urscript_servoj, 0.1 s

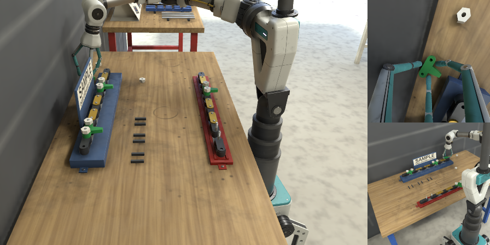R joints 106 46 -108 65 -85 71 39, 735 -330 15, 23 -3 -97, -91 33 -23, 44, tips 0 -28 199, 24 14 199, -25 14 199. Torso joints 273. Base. Camera 585 1130 666, -17 -83 -53, -98 18 3
servoj([1.8538, 0.7950, -1.8888, 1.1337, -1.4897, 1.2405, 0.6762])
rq_move(191)
set_thumb([0.000, -0.028, 0.199])
set_index([0.024, 0.014, 0.199])
set_middle([-0.025, 0.014, 0.199])
set_torso([0.273])
set_base([0.000, 0.000, 0.0000])

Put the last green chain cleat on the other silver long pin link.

servoj([1.8414, 0.7757, -1.8867, 1.0916, -1.4685, 1.2581, 0.6468])
rq_move(186)
set_thumb([0.000, -0.031, 0.200])
set_index([0.026, 0.015, 0.200])
